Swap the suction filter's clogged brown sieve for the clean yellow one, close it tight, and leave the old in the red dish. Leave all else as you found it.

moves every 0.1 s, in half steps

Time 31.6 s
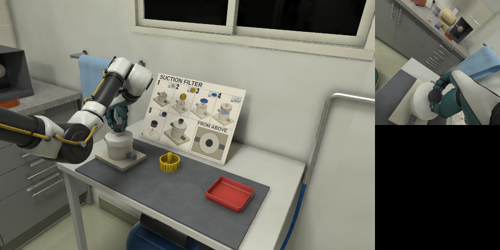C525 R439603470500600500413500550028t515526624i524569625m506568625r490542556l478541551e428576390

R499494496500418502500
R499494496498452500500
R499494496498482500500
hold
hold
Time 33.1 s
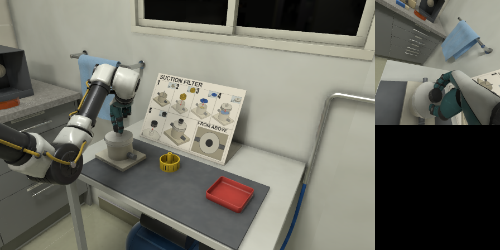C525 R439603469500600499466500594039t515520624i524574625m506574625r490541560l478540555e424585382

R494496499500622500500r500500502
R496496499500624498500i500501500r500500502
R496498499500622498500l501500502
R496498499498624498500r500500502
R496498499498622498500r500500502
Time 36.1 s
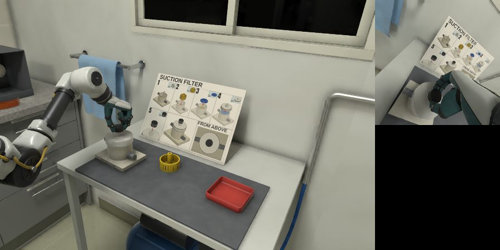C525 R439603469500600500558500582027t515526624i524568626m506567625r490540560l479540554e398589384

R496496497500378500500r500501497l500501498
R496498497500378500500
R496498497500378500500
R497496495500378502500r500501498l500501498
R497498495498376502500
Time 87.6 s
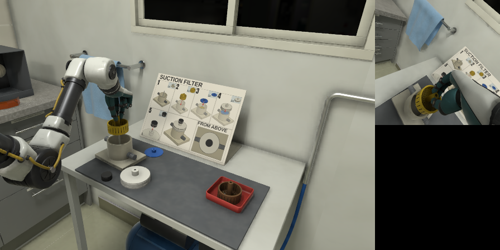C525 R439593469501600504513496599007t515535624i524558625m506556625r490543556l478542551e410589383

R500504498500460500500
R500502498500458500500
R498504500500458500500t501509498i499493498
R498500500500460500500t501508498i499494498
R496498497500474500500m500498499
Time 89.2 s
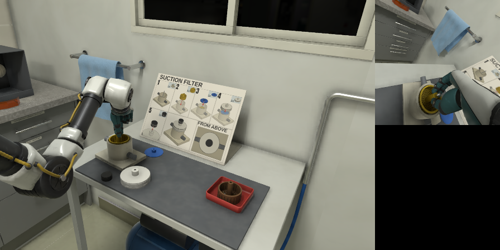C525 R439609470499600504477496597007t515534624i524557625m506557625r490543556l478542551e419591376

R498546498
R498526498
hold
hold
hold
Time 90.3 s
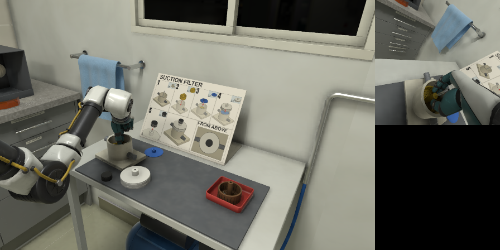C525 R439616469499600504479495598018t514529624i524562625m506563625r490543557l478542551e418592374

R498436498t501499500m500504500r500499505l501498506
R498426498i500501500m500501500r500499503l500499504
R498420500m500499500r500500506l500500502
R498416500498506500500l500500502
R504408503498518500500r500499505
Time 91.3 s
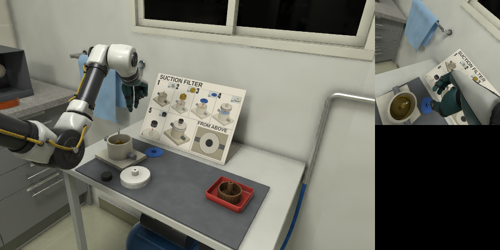C525 R454586476500600502513498599020t515529624i524565625m506564625r490540566l478540559e423579389

R573576530498540500500l501499501
R559588526498540498500
R546600520498540498500
R536604517500540498500
R527606512500538498500
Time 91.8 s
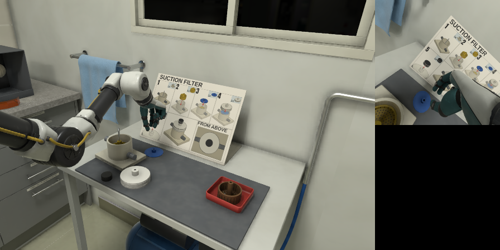C525 R467610482500600501545500589020t515529624i524565625m506564625r490540566l479539560e423579390

R517600506500534498500
R508582503500528500500
R500560500500520500500
R496530499500510498500
R496510497
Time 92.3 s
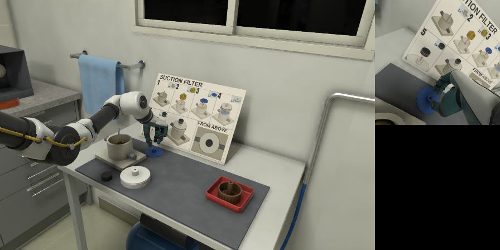C525 R469625483499600500560500580020t515529624i524565625m506564625r490540566l479539560e420579391

hold
R496498497500500500500
hold
R496504497
R496518497
R496530497
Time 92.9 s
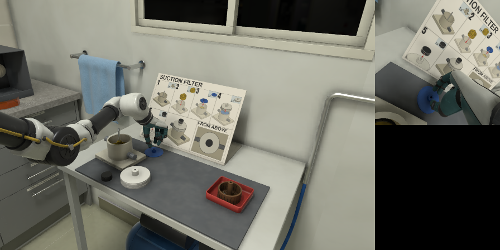C525 R469627483500600500561500580020t515529624i524565625m506564625r490540566l479539560e419579391

R498534498
R498526498
hold
R496500497
hold
hold
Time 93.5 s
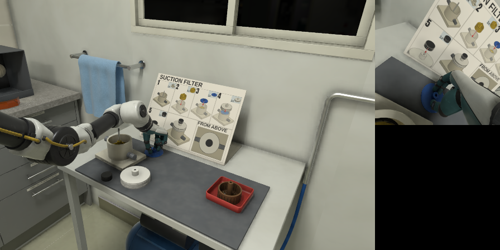C525 R469633483500600500561500580020t515529624i524565625m506564625r490540566l479539560e419579391

Rt500504500i500495500m500495500
hold
Rt500504500i500494500m500495500
Rt500504500i500494500m500495500
Rt500499500i499494500m500494500
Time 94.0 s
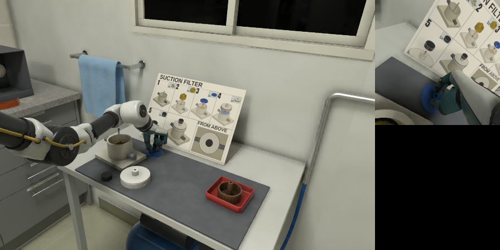C525 R469633483500600500561500580011t515533625i525559626m506559626r490540566l479539560e419579391

Rt500502499i499498499m500499499
Rt500507498i499498498m500498498r500500499l500500499
Rt501513496i499497498m500498498r500500497l500500497
R498486498t501513496i499495498m500496498l501500497
R498470498500498500500t501511497m500495498r500500497
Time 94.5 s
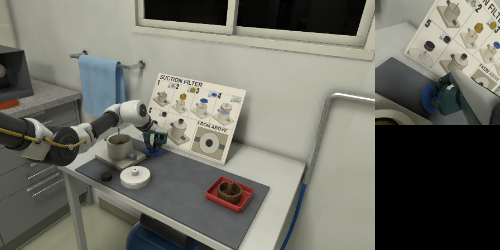C525 R469632483500600500560500580009t515534624i524558625m506558625r490540563l479539557e419579391

R492444497500492500500i499494498r500500497l501501497
R485420494500484500500
R474402486500478500500r500500497
R462398481500476500500r500500497l500500498
R451400475500476500500
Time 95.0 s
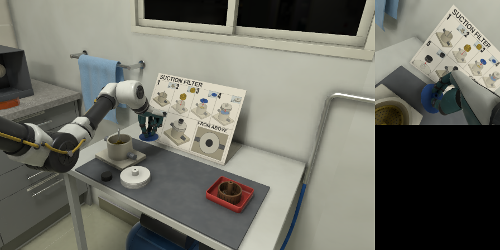C525 R464612480500600500548500588009t515534624i524558625m506558625r490540559l479540554e420581388

R441404474500476500500r500501497l500500498
R430412468498476500500
R422422465498474502500
R416440462498474502500r499501499l500501499
R416472462500476502500
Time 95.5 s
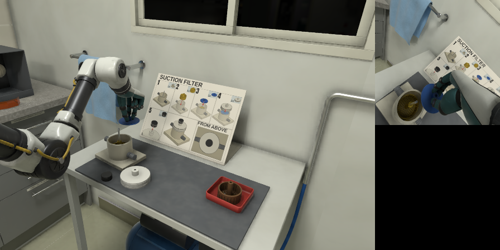C525 R447594472500600500529500596009t515534624i524558625m506558625r490541557l479540552e414585386

R430502468500480502500
R458524480500486500500r500501499l500501499
R483526492498492500500
hold
hold
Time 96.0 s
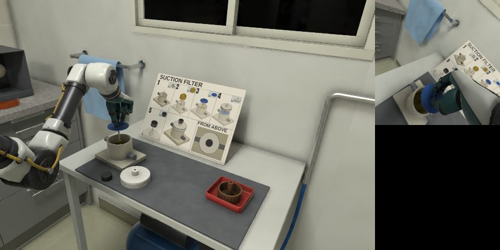C525 R439598469500600500520500598009t515534624i524558625m506558625r490542556l478542551e409589382

hold
hold
R496498499502500500500
R494502501502500498500
R496504499502500498500
R496506499
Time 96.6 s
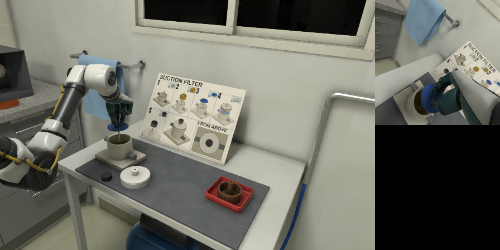C525 R439599469501600501520499598009t515534624i524558625m506558625r490542556l478542551e408590382

R498508498
R498510498
R498510498
R498508500500498500500
R496508499500484500500
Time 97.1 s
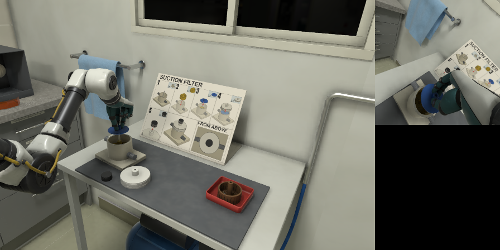C525 R439602469500600501520499598009t515534624i524558625m506558625r490542556l478542551e408591380

R496506497500468500500
R498506498502460500500
R498504498502458500500
R498502498500458500500
R498500498500460500500
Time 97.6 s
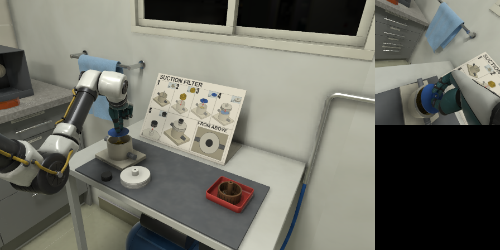C525 R439605469500600501485499599009t515534624i524558625m506558625r490542556l478542551e416590379

R498498498500474500500
hold
hold
hold
R496520499
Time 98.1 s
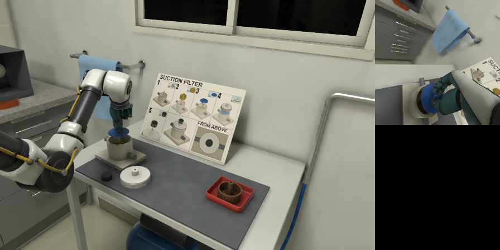C525 R439605469500600501477499597009t515534624i524558625m506558625r490542556l478542551e419589379

R496540499
R496546497
R496534497
R496518497
hold
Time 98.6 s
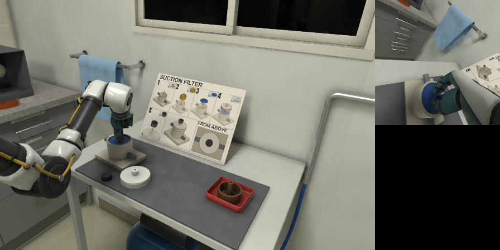C525 R439614469500600501477499597009t515534624i524558625m506558625r490542556l478542551e418591377

Rt502510497m499494497r500501500
hold
hold
Rt501505499i499497499m500497499
Rt499500500i501500500m501500500r500499500
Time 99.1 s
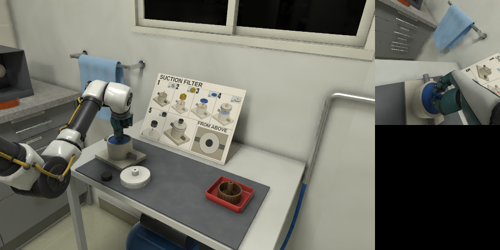C525 R439614469500600501477499597009t515534624i524558625m506558625r490543556l478542551e418591377

R498496498500502500500t500498500i500502500m501503500
R498492498500504500500t500496500i500504500m500505500
R498476498t500489500i501512500m500512500r500499502l500499501
R498456500i499513500m500512500r500497503l501498505
R498434500t500493500i499508500m500508500r500499506l500499504
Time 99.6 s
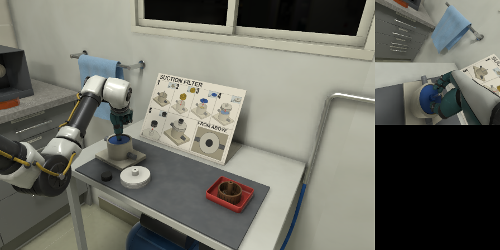C525 R439608469500600501479499598032t515524624i524571625m506571625r490540558l478540553e418590378

R498424498m500502500r500499504l500499503
R503412490500506500500r500500503l500499504
R509412479500514500500r500500502l501499504
R527434451500520500500r500500502l501500504
R545470423498522500500r500500502
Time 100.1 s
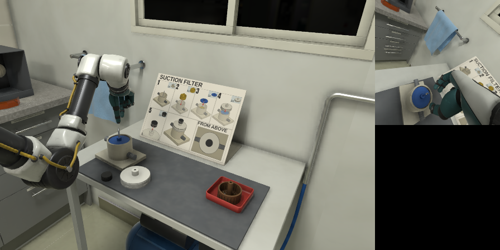C525 R443591463500600502489498599034t515522624i524571625m506571625r490540563l479539559e422587380

R555514407498522500500r500500502l500500501
R555544409498524500500r500500502
R548566418498524502500
R540578427500524502500
R533584438500522500500
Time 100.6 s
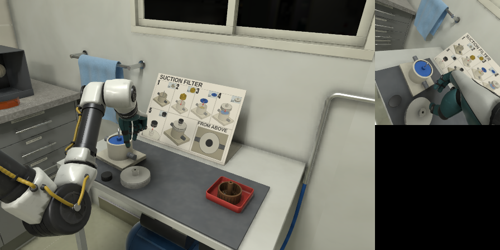C525 R456605443500600501509499600034t515522624i524571625m506571625r490540565l479539560e437592352

R525586451500520500500
R516574470498518500500
R508556485498512500500
R501530494
R498510498500502498500
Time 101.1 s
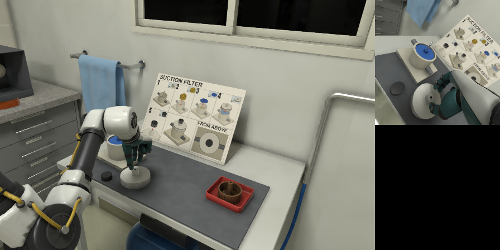C525 R459619437500600500519500598034t515522624i524571625m506571625r490540566l479539560e437595340

R498498500
hold
hold
R498514502
R500532502
R498542500
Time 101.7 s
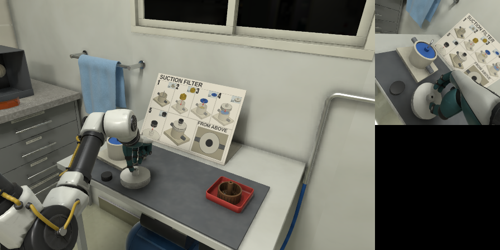C525 R459621437500600500520500598034t515522624i524571625m506571625r490540566l479539560e435596339

R498536500
R498522500
R498508500
hold
hold
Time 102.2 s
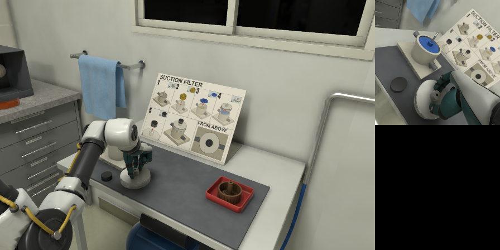C525 R459628437500600500520500598034t515522624i524571625m506571625r490540566l479539560e433597339

hold
Rt500505500i500495500m500495500
hold
Ri500495500m500495500
Rt500504500i500495500m500495500
Rt500504500i500495500m500495500
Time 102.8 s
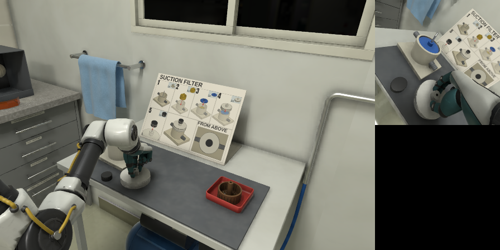C525 R459628437500600500520500598021t515528624i524565626m506564625r490540566l479539560e433597339

Ri500495500m500495500
Rt500504500i500501500m500495500
Rt500502499i500498499m500499499
Rt501508498i499495498m500497498r500500499l500500498
Rt501510497i499494498m500496497r500500497l501500497
R498488500i499495499
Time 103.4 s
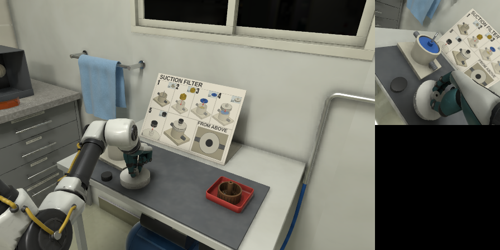C525 R459628437500600500520500598017t515530624i524562625m506562625r490540564l479539558e433597339

R498470502500498500500r500500497l501501497
R495442503500494500500i499495499r500500497
R493416507500490500500l500500498
R490398513500486500500t501510497i499494498m500495498r500500497l500500498
R487390522500484500500t501512497i499493498l500500498
